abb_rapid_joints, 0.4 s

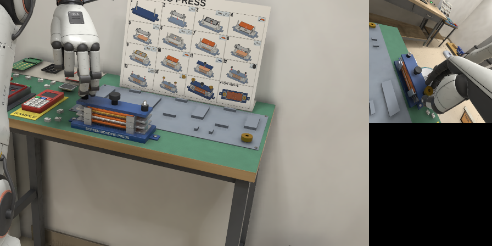R joints -17 26 71 -85 160 84, 550 72 101, 0 0 -100, -77 -63 0, 32, tips 23 40 176, 34 94 178, 9 93 178, -14 58 89, -31 56 81. Torso joints 309. Base. Camera -388 -464 523, 87 25 -43, 31 -95 9
MoveAbsJ [-16.6,26.4,70.8,-85.4,159.6,84.3], vmax, fine, tool0;
g_MoveTo 31.7;
Set_thumb [22.7,40.4,176.3];
Set_index [33.7,93.7,177.6];
Set_middle [8.8,93.1,178.4];
Set_ring [-14.0,58.2,88.8];
Set_little [-30.7,55.7,81.0];
Set_torso [309.0];
Set_base [0.0,0.0,0.0];

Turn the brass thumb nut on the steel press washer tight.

MoveAbsJ [-20.1,19.6,80.1,-77.1,138.5,84.1], vmax, fine, tool0;
g_MoveTo 32.1;
Set_thumb [22.3,40.4,176.0];
Set_index [33.8,93.2,177.5];
Set_middle [8.8,93.0,178.4];
Set_ring [-14.0,57.8,93.8];
Set_little [-29.9,55.3,83.9];
Set_base [-0.1,-0.2,0.0];
